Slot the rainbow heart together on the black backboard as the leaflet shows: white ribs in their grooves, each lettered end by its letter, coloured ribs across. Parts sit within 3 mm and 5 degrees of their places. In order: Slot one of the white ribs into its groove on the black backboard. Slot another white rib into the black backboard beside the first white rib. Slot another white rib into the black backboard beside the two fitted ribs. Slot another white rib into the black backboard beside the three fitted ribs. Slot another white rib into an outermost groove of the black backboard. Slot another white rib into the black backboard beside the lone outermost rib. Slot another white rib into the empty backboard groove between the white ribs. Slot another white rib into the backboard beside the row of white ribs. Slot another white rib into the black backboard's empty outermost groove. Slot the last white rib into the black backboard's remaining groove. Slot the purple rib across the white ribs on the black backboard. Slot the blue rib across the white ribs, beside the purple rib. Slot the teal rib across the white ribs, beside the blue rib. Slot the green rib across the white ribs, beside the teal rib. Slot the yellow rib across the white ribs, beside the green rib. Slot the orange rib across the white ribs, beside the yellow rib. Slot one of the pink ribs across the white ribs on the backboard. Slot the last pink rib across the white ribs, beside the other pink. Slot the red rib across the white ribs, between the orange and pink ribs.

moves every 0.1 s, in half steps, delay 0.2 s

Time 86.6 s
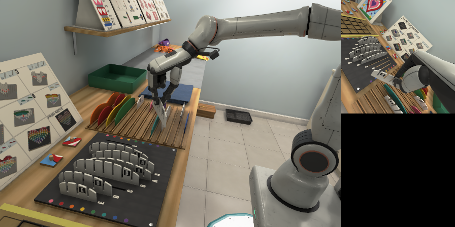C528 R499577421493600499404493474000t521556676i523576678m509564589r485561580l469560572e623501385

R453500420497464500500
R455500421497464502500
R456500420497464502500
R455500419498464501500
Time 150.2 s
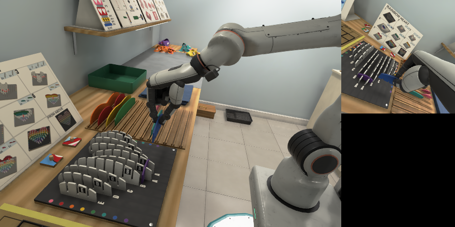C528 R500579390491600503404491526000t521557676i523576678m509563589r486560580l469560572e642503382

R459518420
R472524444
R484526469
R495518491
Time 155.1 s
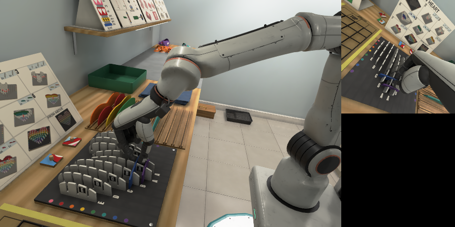C528 R488600369514599497404514526000t521552677i523580678m509563591r486559580l469559573e610503381

R501494502m500500507r500500503l500500504
R501472502m500501506l500500502
R502450509r500500503l501500502
R508446540501500504500m500500503r500500503l501500502
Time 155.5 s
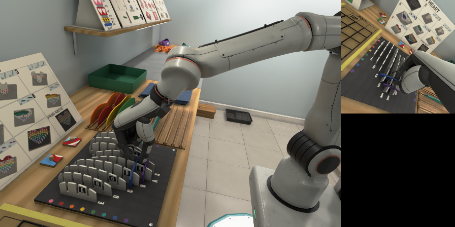C528 R488600368514599497405514526000t521551677i523582678m509561601r486557588l469557580e611503381

R515456572500500507500r500500503l501500502
R519472591500500507500r500500503l500499502
R518484599502500509500
R518494599502500509500l500499501
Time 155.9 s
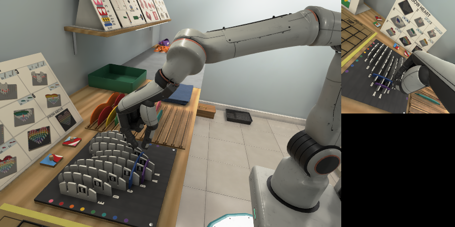C528 R490590376511599498404511526000t521551677i523582678m509561605r486557592l470557583e617502382

R518496602503500508500
R518498599503500508500
R518500599503500508500
R518500599503500510500
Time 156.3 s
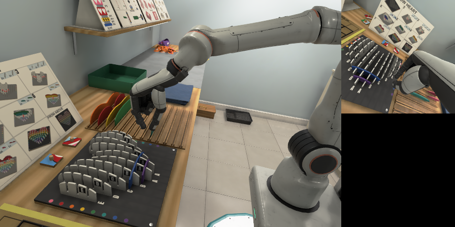C528 R493588399505600498403505526000t521551677i523582678m509561605r486557594l469555585e623501383

R520500601503500510500
R520504601503502508500
R518506599503502508500
R516516593503500508500
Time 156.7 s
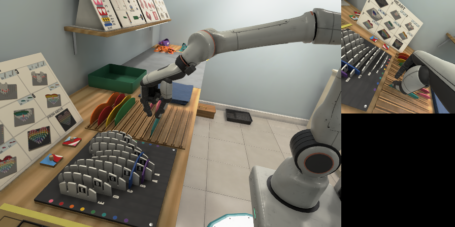C528 R496588420498600500403498525000t521551677i523582678m509561605r486557594l469555585e626501383

R515524585503500508500
R510532555502500506500
R507532525502502503500
R505522506
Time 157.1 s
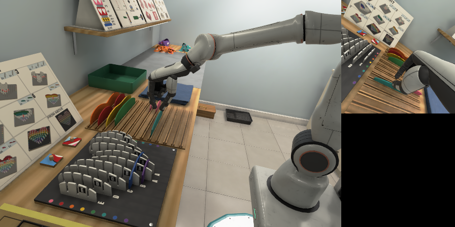C528 R499591441492600501404492525000t521551677i523582678m509561605r486557594l469555585e622501386

R502508499503500500500
hold
R502498499
hold
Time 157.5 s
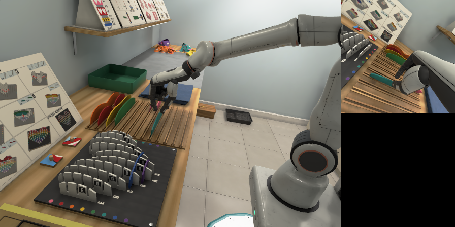C528 R500596445491600502404491526000t521551677i523582678m509561605r486557594l469555585e621502387

R502504499
R502510496
R500514497
R500514500
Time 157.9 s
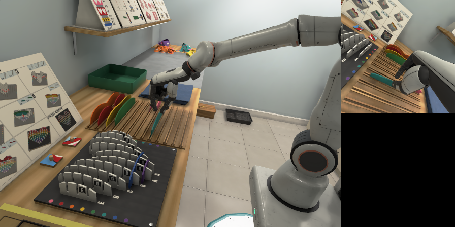C528 R500596445491600502404491526000t521551677i523582678m509561605r486557594l469555585e621502387

R500516500
R500518500
R498520501
R498518501t500503500i500498500
